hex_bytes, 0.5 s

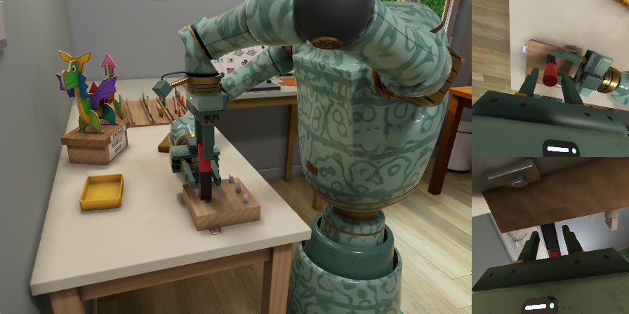R -60 354 704, 32 17 -93, 95 1 33, 46. L -58 276 699, 1 100 0, -34 1 94, 46. Base. Camera 426, 1 39 92, 100 -2 0

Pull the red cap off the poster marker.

7FB7FD81080080080094D7F980489B80080080095D800800800
